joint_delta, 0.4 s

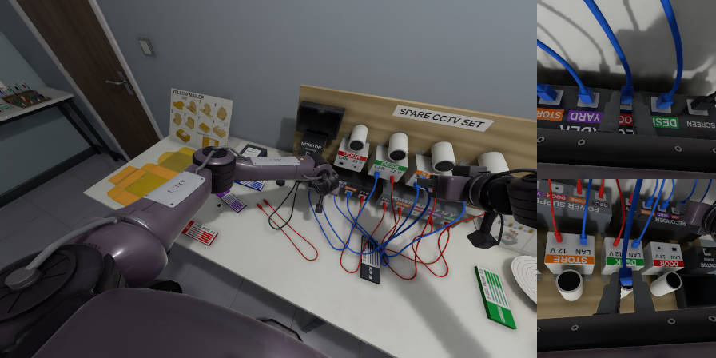R joints 68 67 -51 120 -65 -21 112, 574 -208 323, 72 26 -64, -34 94 0, 14. L joints 75 13 -94 65 -46 -38 127, 688 24 74, 63 0 -77, 1 100 1, 14. Torso joints 748. Base. Head 24 46. Camera 130 31 660, 63 28 -72, 41 -91 0

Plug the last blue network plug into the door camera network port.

R500498499495501500497486 L501480497451527518471486 B500500500
